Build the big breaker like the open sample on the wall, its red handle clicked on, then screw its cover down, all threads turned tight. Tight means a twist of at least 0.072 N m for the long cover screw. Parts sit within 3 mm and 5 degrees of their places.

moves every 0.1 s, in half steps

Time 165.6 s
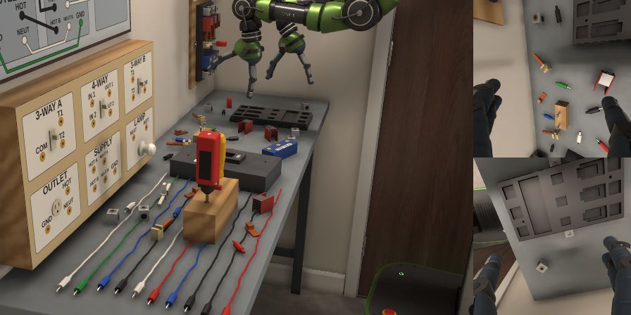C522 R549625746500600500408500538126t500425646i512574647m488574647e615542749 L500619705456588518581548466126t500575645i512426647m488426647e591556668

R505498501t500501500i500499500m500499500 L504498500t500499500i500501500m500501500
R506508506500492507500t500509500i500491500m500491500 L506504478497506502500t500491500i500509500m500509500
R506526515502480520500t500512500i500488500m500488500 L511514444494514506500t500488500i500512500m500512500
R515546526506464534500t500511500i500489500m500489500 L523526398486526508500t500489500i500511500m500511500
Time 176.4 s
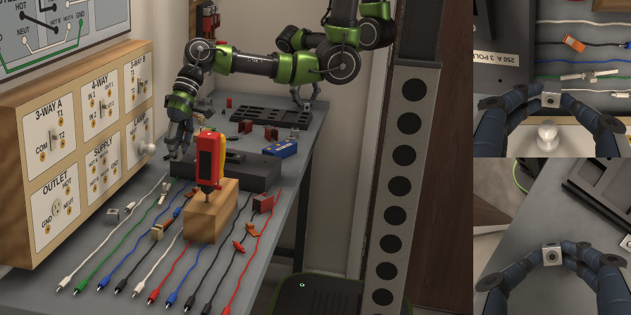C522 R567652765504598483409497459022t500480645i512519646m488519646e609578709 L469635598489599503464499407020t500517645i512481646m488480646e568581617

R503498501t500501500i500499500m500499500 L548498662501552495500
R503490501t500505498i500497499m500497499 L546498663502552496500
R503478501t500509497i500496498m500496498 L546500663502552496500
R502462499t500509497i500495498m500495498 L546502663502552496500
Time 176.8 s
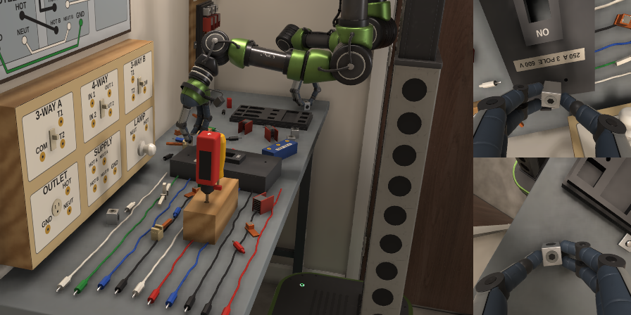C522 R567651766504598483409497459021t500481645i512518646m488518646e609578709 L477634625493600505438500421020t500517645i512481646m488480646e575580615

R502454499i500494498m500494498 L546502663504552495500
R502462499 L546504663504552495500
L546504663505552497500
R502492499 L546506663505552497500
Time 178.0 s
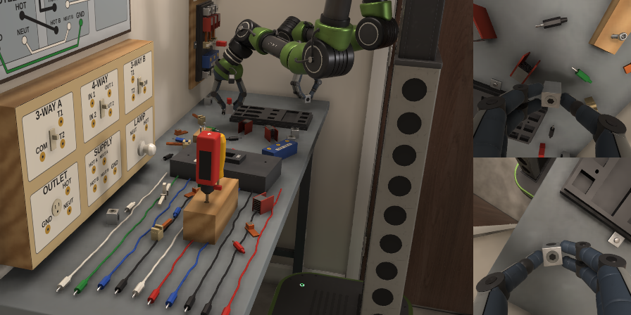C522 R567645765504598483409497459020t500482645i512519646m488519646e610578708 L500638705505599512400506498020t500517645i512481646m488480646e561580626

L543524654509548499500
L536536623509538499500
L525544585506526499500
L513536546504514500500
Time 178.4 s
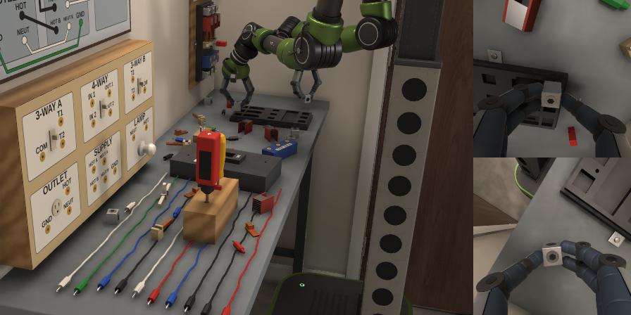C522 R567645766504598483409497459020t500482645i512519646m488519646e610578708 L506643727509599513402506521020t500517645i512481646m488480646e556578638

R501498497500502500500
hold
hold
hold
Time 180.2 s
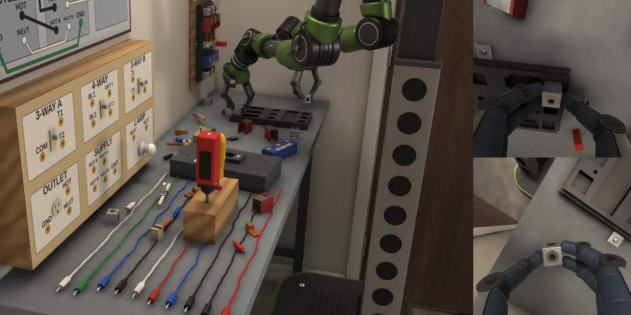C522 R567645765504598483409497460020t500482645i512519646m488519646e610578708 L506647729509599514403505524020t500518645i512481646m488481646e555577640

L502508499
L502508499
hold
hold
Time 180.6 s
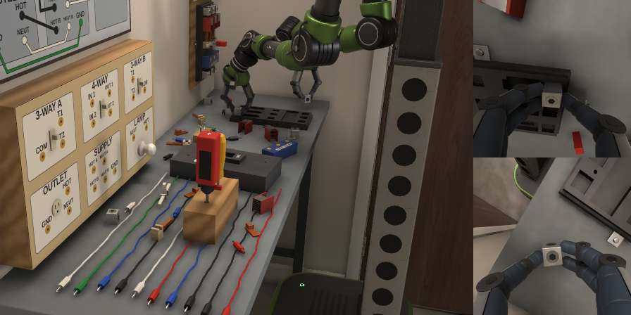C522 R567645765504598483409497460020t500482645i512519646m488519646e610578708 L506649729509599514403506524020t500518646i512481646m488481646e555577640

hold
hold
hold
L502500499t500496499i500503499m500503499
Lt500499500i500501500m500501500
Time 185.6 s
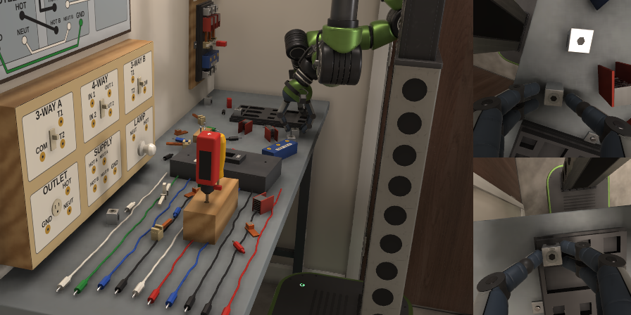C522 R564648738516598492475496403020t500481646i512518646m488518646e634571724 L552651692503600500400503496031t500525645i512477646m488476646e566580607

Lt500496500i500505500m500504500
Lt500496500i500505500m500504500
Lt500496500i500505500m500504500
Lt500496500i500505500m500504500
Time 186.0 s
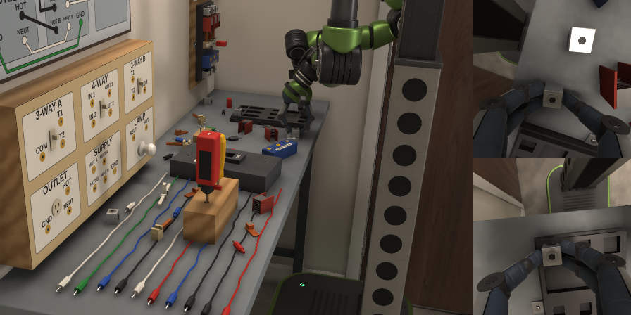C522 R564648738516598492475496403020t500481646i512518646m488518646e634571724 L552652692503600501400503496022t500521645i512482647m488481646e566580608

Lt500501500i500499500m500504500
L499498498t500498499i500502499m500501499
L499490498t500494498i500504498m500503499
L499478498t500490497i500507498m500504498
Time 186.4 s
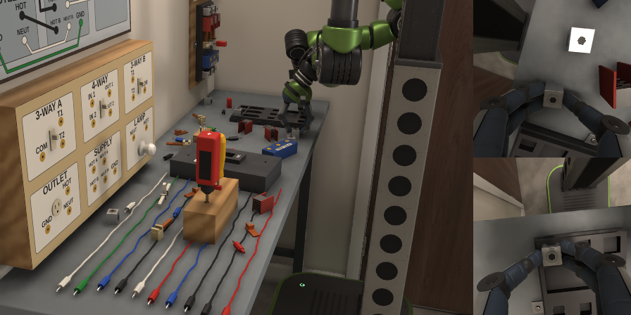C522 R564648738516598492475496403020t500481646i512518646m488518646e634571724 L552652692503600501400503496021t500520645i512482646m488482646e566580607

L502462499m500505498
L502454499i500507498m500506498
L502462499
hold
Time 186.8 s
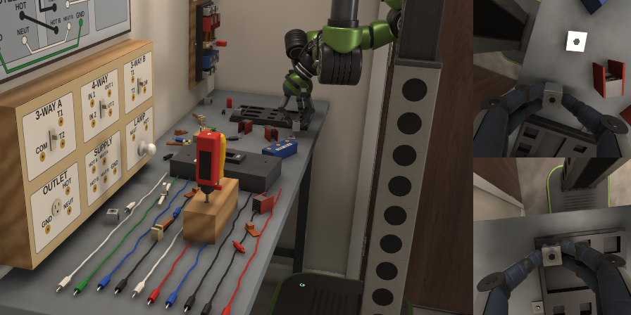C522 R564648738516598492475496403020t500481646i512518646m488518646e634571724 L552645692503600501400503496020t500519645i512483647m488482646e566580606

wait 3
Rt500504499i500497499m500497499
R500502500t500500499i500499500m500499500
Rt500498500i500502500m500502500
Rt500497500i500503500m500503500
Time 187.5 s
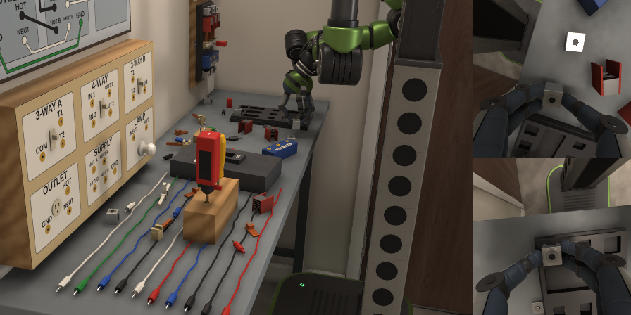C522 R564649738516598492475496403022t500480645i512519646m488519646e634571724 L552644692503600501400503496020t500519645i512483647m488482646e566580606

Rt500497500i500503500m500503500
R502494499
R501470497t500498500
R497440499500498500500i500501500 L500494500
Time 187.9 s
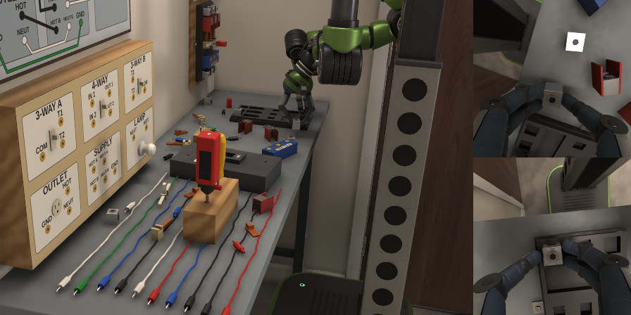C522 R564648738516598492474496403028t500477646i512522646m488522646e634571724 L552644692503600501400503496020t500519645i512483647m488482646e566580606

R484402505499482505500 L502476503
R470374513499464510500m500501500 L505454513500504500500
R452358522498440515500 L516450551500516500500
R438354528500420519500 L528460590499528498500
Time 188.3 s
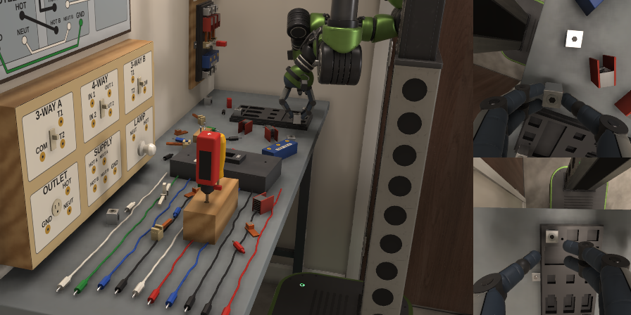C522 R560629739512599493491494401029t500476646i512522646m488522646e637569723 L552639694503600501400503498020t500519645i512483647m488482646e566580608

R426360532501408521500 L538490622499536498500
R426374535503404521500 L540518625499538498500
R437420531506420518500 L531544595501530497500
R455466522506442515500 L519556556
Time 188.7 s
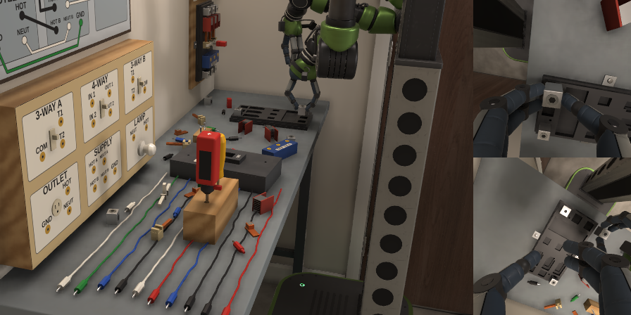C522 R548609745503600498541496409029t500476646i512522646m488523646e637570718 L558640713504600499402504518020t500519645i512483647m488482646e567580625

R476496510505468509500 L508544521502508499500
R488504500 L502524503
R496502498
L501502497
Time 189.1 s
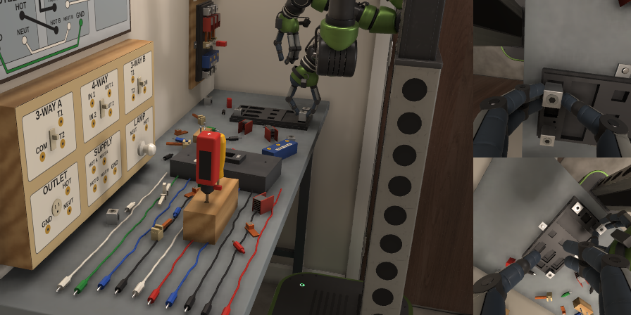C522 R544608747500600500554500416029t500476646i512522646m488523646e637569717 L559646716504600499403504522020t500519645i512483647m488482646e567580627

hold
hold
hold
L499498498
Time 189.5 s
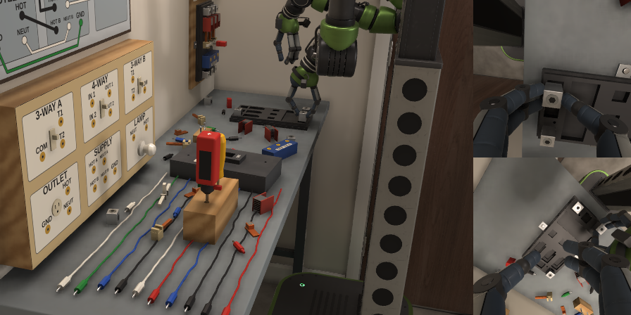C522 R544609747500600500554500416029t500476646i512522646m488523646e637569717 L559646716504600499403504522020t500519645i512483647m488482646e567580627

L497500499
L497504499
L500508500
L500508500
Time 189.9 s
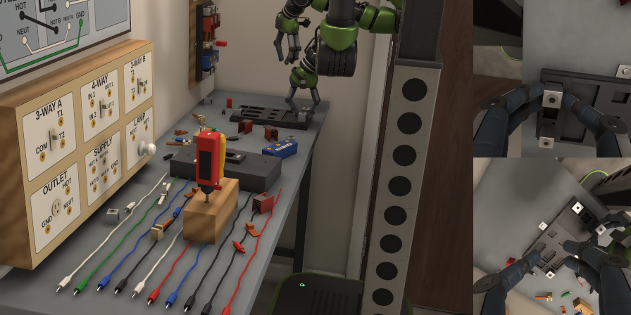C522 R544609747500600500554500416029t500476646i512522646m488523646e637569717 L559647716504600499403504522020t500519645i512483647m488482646e567580628

L502508499
L500508500
L501498497
L500498500
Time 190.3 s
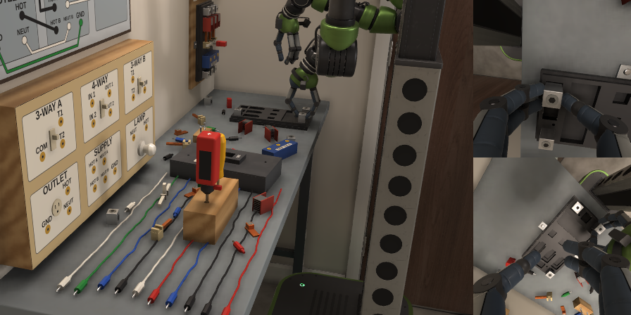C522 R544609746500600500554500416029t500476646i512522646m488523646e637569717 L559647716504600499402504522019t500519645i512483646m488482646e567580628

hold
hold
hold
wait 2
L501498497
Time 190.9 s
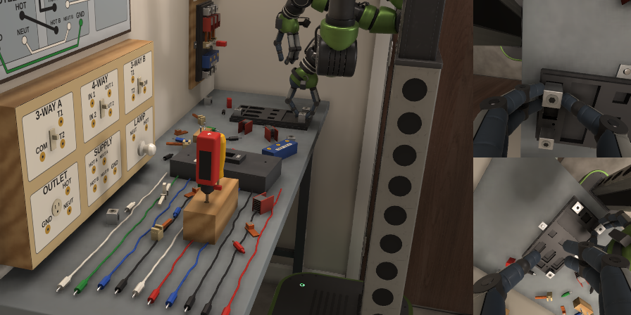C522 R544609747500600500554500416029t500476646i512522646m488523646e637569717 L559647716504600499403504522020t500519645i512483646m488482646e567580628

L501496497
L499494498
L499496498503500501500
L498500497
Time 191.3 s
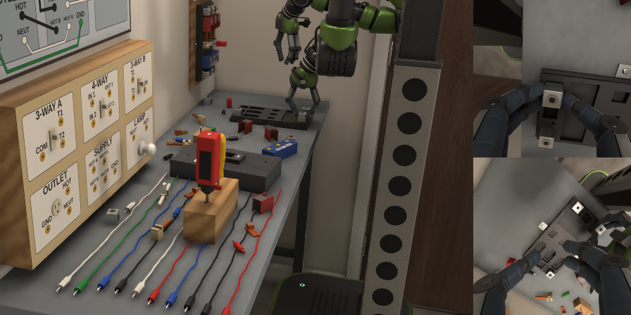C522 R544609747500600500554500416029t500476646i512522646m488523646e637569717 L559646716504600499403504522020t500519645i512483646m488482646e567580627

L500506496
L501508497
L501508497
L500508500
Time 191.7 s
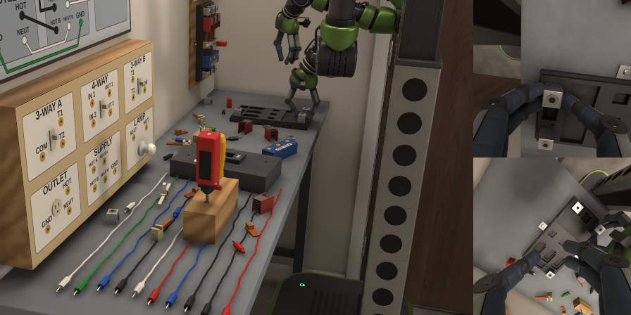C522 R544609747500600500554500416029t500476646i512522646m488523646e637569717 L559647716504600500402504522020t500519645i512483646m488482646e567580627

L500508500
hold
hold
hold
Rt500504500i500497500m500497500 L501502497t500494498i500506498
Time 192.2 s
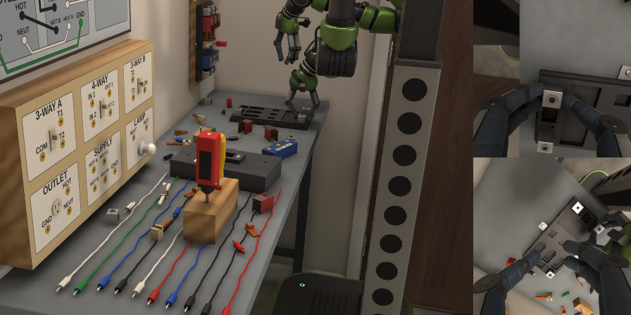C522 R544609747500600500554500416029t500476646i512522646m488523646e637569717 L559649716504600500402504522020t500519645i512483646m488482646e567580627

Rt500503500i500499500m500499500 Lt500498499i500502499m500502499
Rt500506498i500496499m500496499 Lt500501500i500499500m500499500
Rt500501500i500499500m500499500 Lt500502500i500498500m500498500
Rt500504499i500497499m500497499 Lt500503500i500497500m500497500
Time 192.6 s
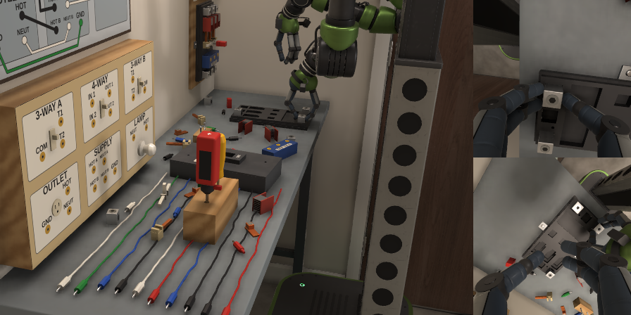C522 R544609747500600500554500416022t500481645i512520646m488520646e637569717 L559649716504600500402504522023t500521645i512481646m488480646e567580627

R498496497t500499501i500499501m500498501 L499494498t500503500i500497500m500497500
R489482490498500501500t500501500i500499500m500499500 L498474497500496500500i500496500
R473470479498502504500t500499501i500500501 L494452490503488501500m500498500
R442480458492504507500 L483446471508462505500t500501500
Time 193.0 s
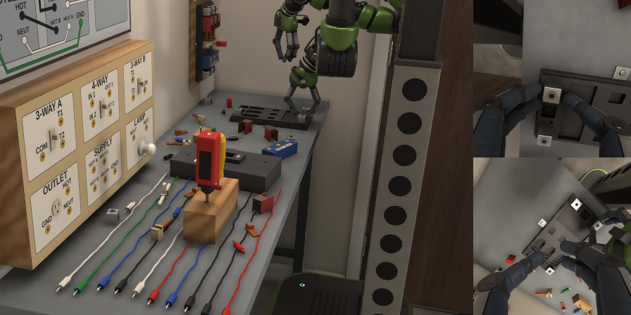C522 R542606745499600499553500415021t500481645i512519647m488519646e636570718 L558644715504600501402504518029t500523645i512477647m488478646e567580626

R409500438488508512500 L466456448513434506500
R388526422485508514500 L456472431519410508500
R380540416483510515500 L449488423522400506500
R379550414481508516500 L448496421525398503500t500501500
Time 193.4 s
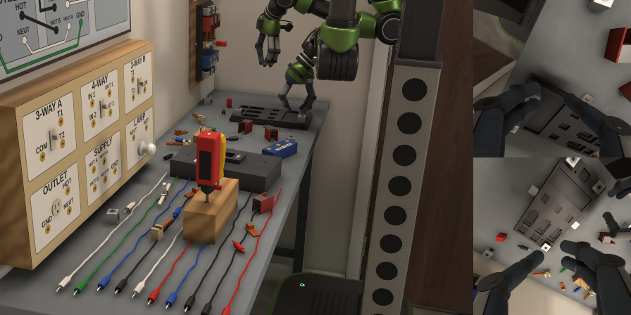C522 R524610733491599491549497413021t500481646i512519647m488519646e623576725 L551640705497599512405501470030t500524645i512477647m488477646e566581619

R379554414481510516500 L448502421526398501500
R381556415481508516500 L449504423526398496500
R383556416481508516500 L449504423526398494500
R384558418480508514500 L449504423527398491500
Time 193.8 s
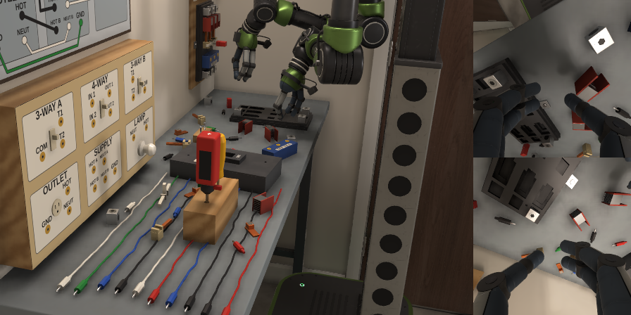C522 R504619719482597482545492411021t500481646i512519647m488519646e607579727 L542640693489597524437511423031t500525645i512477647m488477646e567580609

R384560418480510514500 L449504423528398488500
R384560418480510514500 L450504425526398485500
R385562417482508513500 L451502427525398483500
R384562418482508513500 L452500428524398481500
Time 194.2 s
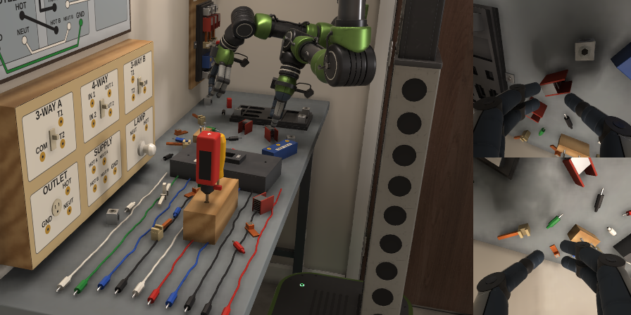C522 R484630705475593473541485410021t500481646i512519647m488519646e592581724 L534641681481594529490528404031t500525645i512477647m488477646e571579600

R386566419482508513500 L454500427523398479500
R389570424480508514500 L452500428523400479500
R399574428482508513500 L453498430522400478500
R421572445486506511500 L453496430520400479500
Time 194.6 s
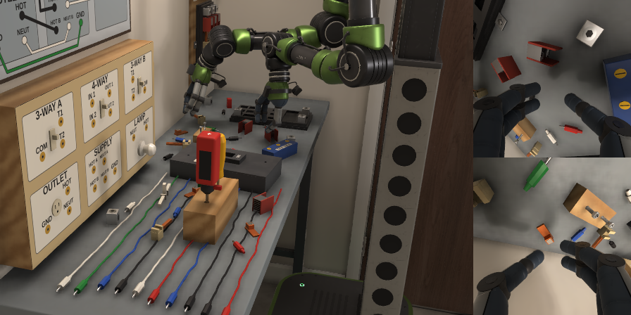C522 R465641692467588465539479410021t500481646i512519647m488519646e575579720 L525641669476593529547537420031t500525645i512477647m488477646e579577597

R448564464491504508500 L455494432520398479500
R475544482 L455494432520398479500
L455494432520398479500
L455492432520398479500
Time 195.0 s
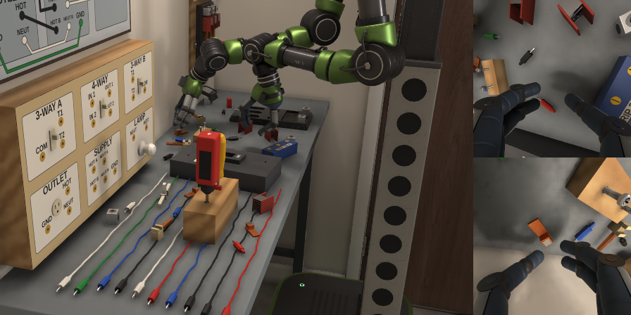C522 R460648688464586463538477410021t500481646i512519647m488519646e568577717 L517640657472593524587535465031t500525645i512477647m488477646e588576601

L453492430519398477500
L455490429519398477500
R501500502 L454488427517400478500
L456486426517400478500
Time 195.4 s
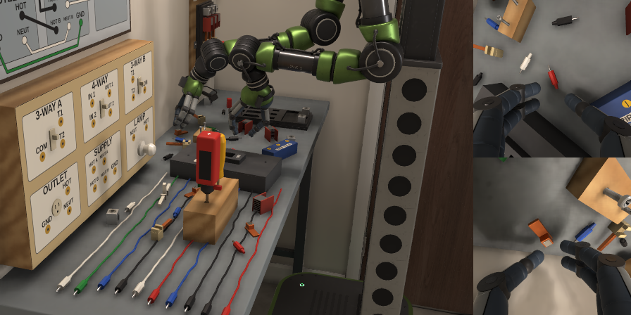C522 R460649688464586463538477410021t500481646i512519647m488519646e568577717 L510639646472594518595523523031t500525645i512477647m488477646e592577610

L455486424517400478500
L456486422516398476500
L457486421515398475500
L460486417515398475500
